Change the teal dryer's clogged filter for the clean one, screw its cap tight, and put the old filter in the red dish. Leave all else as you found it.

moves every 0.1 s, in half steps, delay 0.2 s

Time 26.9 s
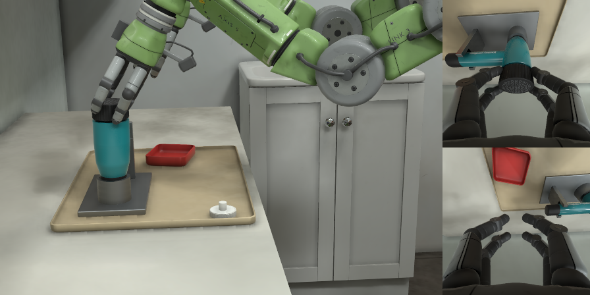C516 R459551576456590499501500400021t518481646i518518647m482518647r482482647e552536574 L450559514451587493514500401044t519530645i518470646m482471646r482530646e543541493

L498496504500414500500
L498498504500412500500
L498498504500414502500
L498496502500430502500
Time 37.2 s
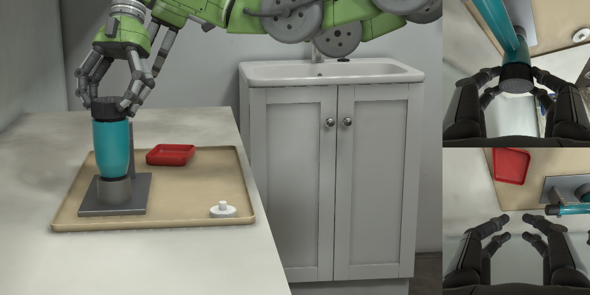C516 R459551576456590499501500400021t518481646i518518647m482518647r482482647e552536574 L449558514483587454594500466043t519530645i518471645m482471646r482529646e527521508

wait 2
Lt499487497i501520495m501520495r501480495
Lt500499500i500501500m500501500r500499500
Lt500501500i500499500m500499500r500501500
L504498498t500501500i500499500m500499500r500501500
Lt500501500i500499500m500499500r500501500
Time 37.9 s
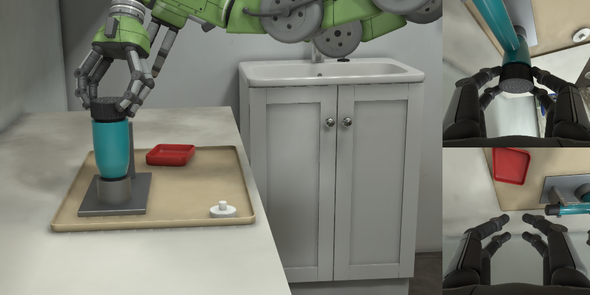C516 R459551576456590499501500400021t518481646i518518647m482518647r482482647e552536574 L449558515483587454594500466046t519531646i518469646m482469646r482531647e526521508

L504498498500504500500t500502500i500498500m500498500r500502500
L504498498500524500500t500508500i500493500m500493499r500508499
L506498496500548500500i500492501m500492500r500508500
L508498492500574500500t499504501i500495501m500494500r500505500
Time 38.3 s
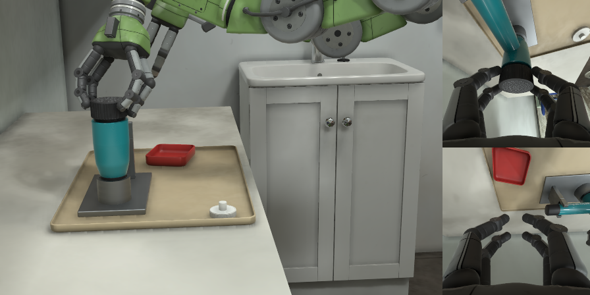C516 R459551576456590499501500400021t518481646i518518647m482518647r482482647e552536574 L449558515481587454593500463050t519533646i518467646m482467646r482533647e528523507

L508498490500592500500t499501501m500498501
L508500490500600502500
L506500492500602500500
L502500492500602500500
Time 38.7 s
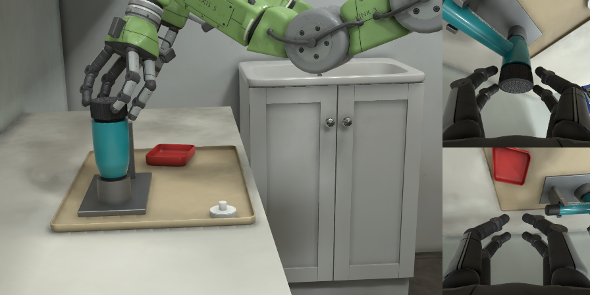C516 R459551576456590499501500400021t518481646i518518647m482518647r482482647e552536575 L450558514459587473556500417062t518539647i518461647m482460647r482539646e540537498

L500498492500602500500
L500498492500602500500
L500500492502602500500
L500500494502602500500
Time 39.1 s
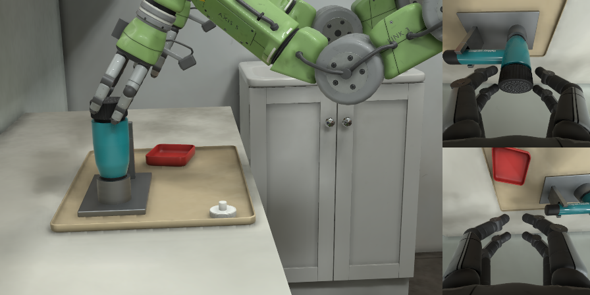C516 R459551576456590499501500400021t518481646i518518647m482518647r482482647e552536575 L450558514451587509481500402062t518539647i518461647m482460647r482539646e544542487

L498498494500600500500t500497500i500503500m500503500r500497500
L496496494500584500500t500492500i500508500m500508500r500492500
L498498498502562500500t500488500i500512500m500512500r500488500
L502498500500534500500t500496499i500505499m500505499r500495499
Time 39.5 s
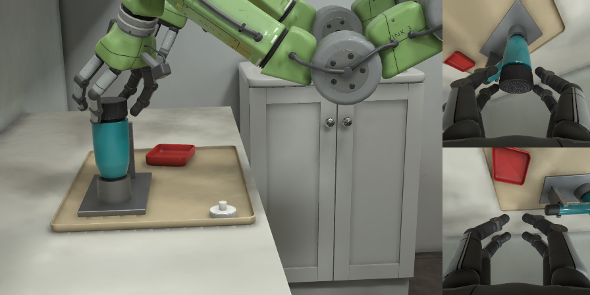C516 R459551576456590499501500400021t518481646i518518647m482518647r482482647e552536575 L449558513471587540420500440059t518538647i518462647m482462647r482538647e536537480

L504498500500512500500t500488497i500518496m500518496r500482496
L504498500t500478492i500532488m500532488r500469489
Lt500471489i500540483m500540483r500460483
hold
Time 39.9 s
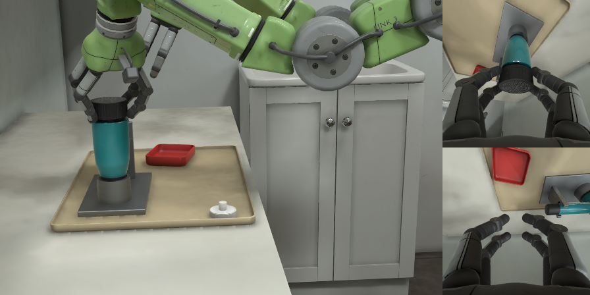C516 R459551576456590499501500400021t518481646i518518647m482518647r482482647e552536574 L449558513481587546408501460044t518530646i518470646m482469646r482530646e533534479

L502496500500496500500t500473490i500538484r500462484
L504496500500478500500
L506496500500458502500
L508496502502436502500
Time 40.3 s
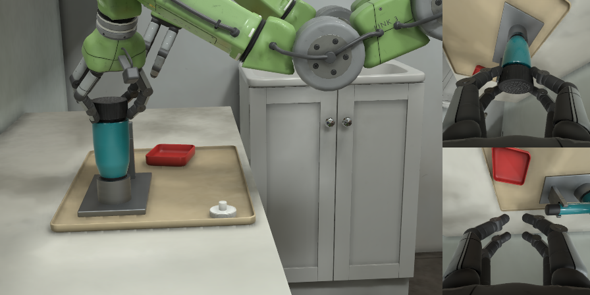C516 R459551576456590499501500400021t518481646i518518647m482518647r482482647e552536574 L449558513479587544410501457042t519529645i518471646m482470646r482529646e534535480

L508496504502420500500
L506496504500414500500
L504496506500412500500
L502496506500412500500
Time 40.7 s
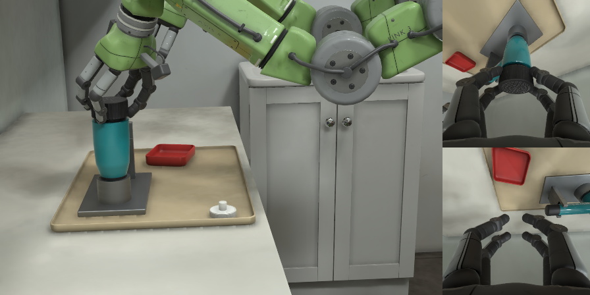C516 R459551576456590499501500400021t518481646i518518647m482518647r482482647e552536574 L450558513460587528443500418042t519529645i518471646m482470646r482529646e542541484

L502496506500412502500
L502496506500412502500
L502496506502412502500
L500496504500412500500
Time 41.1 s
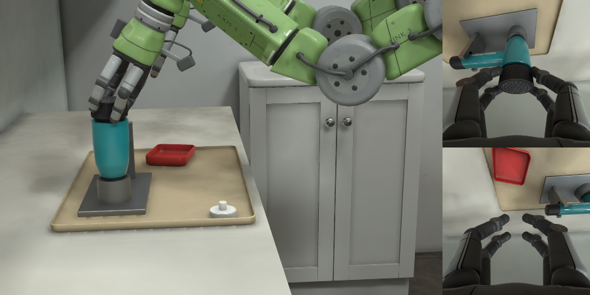C516 R459551576456590499501500400021t518481646i518518647m482518647r482482647e552536574 L450558514451587497506500400042t519529645i518471646m482471646r482529646e543541493

L500496504500412500500
L498496504500412500500
L498496504500414500500
L500496502498430500500
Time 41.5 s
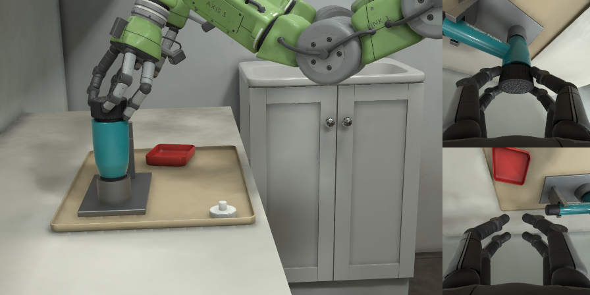C516 R459551576456590499501500400021t518481646i518518647m482518647r482482647e552536574 L449558514463587467567500425042t519529645i518471646m482471646r482529646e535531503

L500496500498448502500t499480493i500530489m500530489r500470489
L502496498500472502500t500493499i500511498m500511498r500489498
Lt500501500i500500501m500499500r500501500
L504496498500500500500t500501500i500499500r500501500
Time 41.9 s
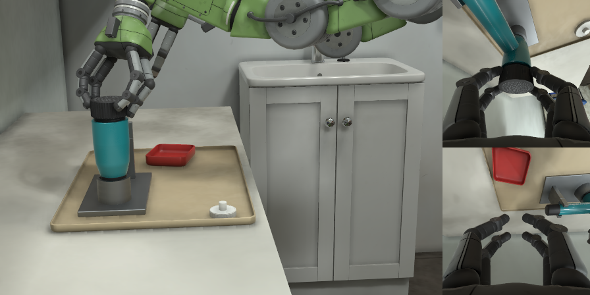C516 R459551576456590499501500400021t518481646i518518647m482518647r482482647e552536574 L449558515482587453594500465042t519529645i518470646m482470646r482530646e527521508

L502498498500500500500t500501500i500499500m500499500r500501500
L502498498t500502500i500498500m500499500r500501500
L504498498500504500500t500505500i500494500m500494500r500505500
L504498496500524500500t500509500i500491500m500492500r500508500
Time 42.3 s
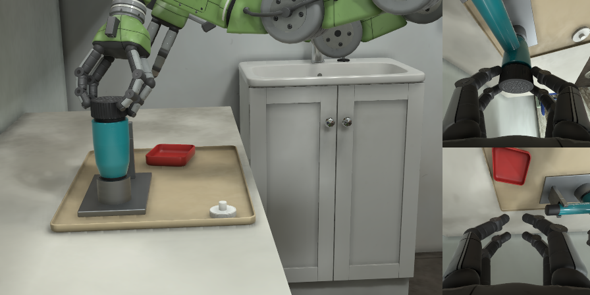C516 R459551576456590499501500400021t518481646i518518647m482518647r482482647e552536574 L449558515483587453594501466047t519532646i518468646m482468647r482532646e526521508

L506498496500548500500t499506501i500494500
L508498494500574500500m500497500r500503500
L508500492500594500500r500501500
L508500490500600500500
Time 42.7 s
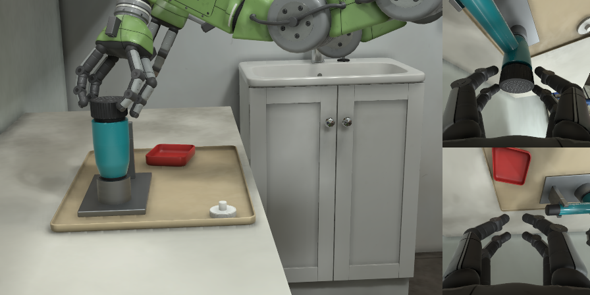C516 R459551576456590499501500400021t518481646i518518647m482518647r482482647e552536574 L449558515472587459582500443063t519540646i518461646m482461647r482539647e534530504

L506498490500602500500
L502498490500602500500
L500500492500602500500
L500500494500602500500
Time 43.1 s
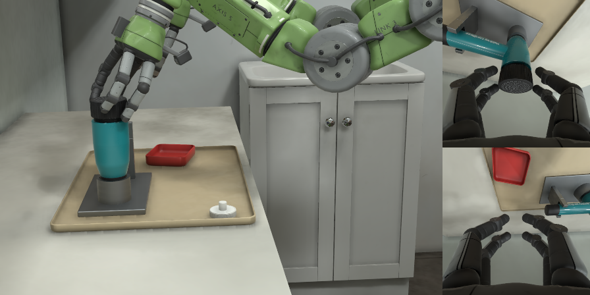C516 R459551576456590499501500400021t518481646i518518647m482518647r482482647e552536575 L450558514452587490520500402063t518540647i518461646m482460647r482539647e543541492

L500498492502602500500
L500500492502602500500
L498500494500600500500t500497500i500503500m500503500r500497500
L498498496500584500500t500491500i500508500m500508500r500492500
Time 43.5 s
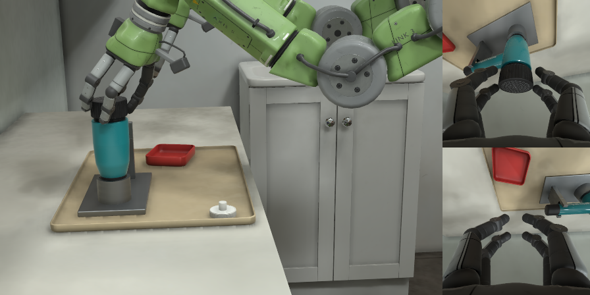C516 R459551576456590499501500400021t518481646i518518647m482518647r482482647e552536575 L450558513459587527446500416063t518540647i518461646m482461647r482539647e541540483

L498496498502562500500t500488500i500512500m500512500r500488500
L500498500500534500500t500496499i500505499m500505499r500495499
L502498500500512502500t500488497i500518496m500518496r500482496
Lt500478492i500531489m500532488r500469489
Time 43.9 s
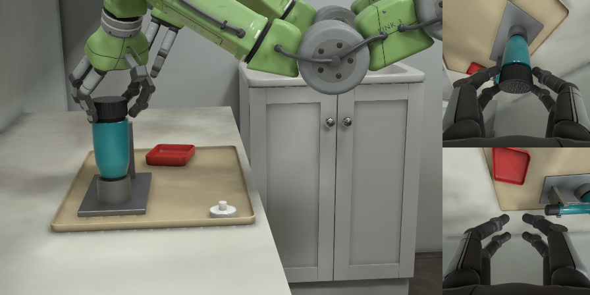C516 R459551576456590499501500400021t518481646i518518647m482518647r482482647e552536574 L449558513480587545410501457047t518531647i518468647m482468647r482532647e533534479

L504496500500498500500t500471489i500539484m500540483r500460483
hold
Lt500473490r500462484
Li500538484
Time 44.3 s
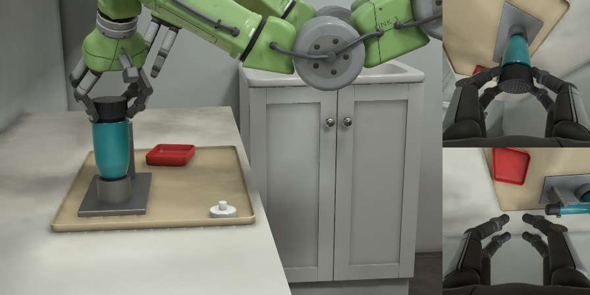C516 R459551576456590499501500400021t518481646i518518647m482518647r482482647e552536574 L449558513480587545409500459042t519529646i518470646m482470646r482529646e533534479

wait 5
L504494500
hold
hold
L504494500502482500500
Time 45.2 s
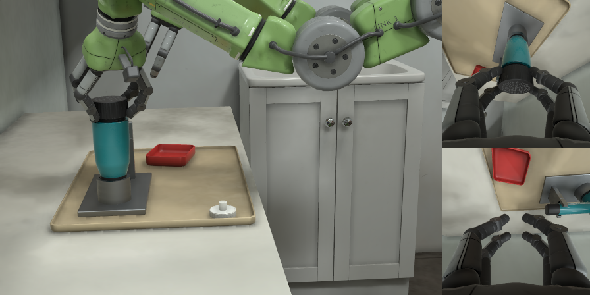C516 R459551576456590499501500400021t518481646i518518647m482518647r482482647e552536574 L449558513480587545409500459042t519529646i518470646m482470646r482529646e533534479

L506494500502458500500
L508494502500436500500
L508494504500422500500
L506494504502416502500
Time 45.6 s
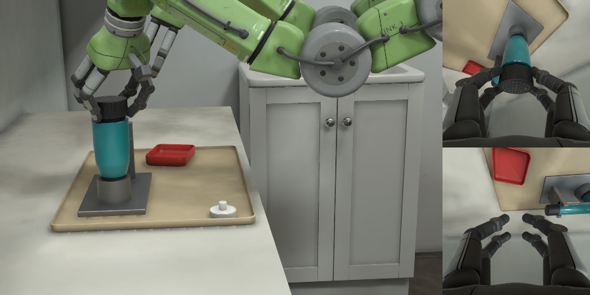C516 R459551576456590499501500400021t518481646i518518647m482518647r482482647e552536574 L449558513468587537424500435042t519529646i518470646m482470646r482529646e538538481

L506496504502414502500
L504496504500414500500
L504496506500416500500
L502496506502414500500
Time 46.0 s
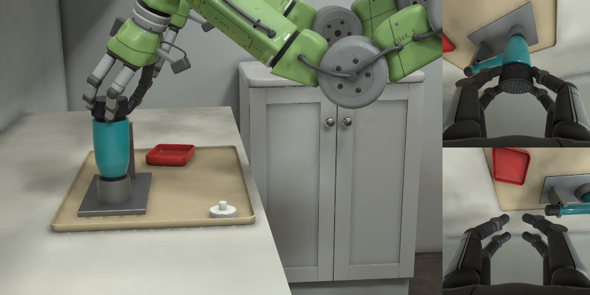C516 R459551576456590499501500400021t518481646i518518647m482518647r482482647e552536574 L450558514452587510478500402042t519529646i518470646m482470646r482529646e544542488

L502496506502414500500
L500494506500414500500
L500496504500414500500
L500496504500414502500
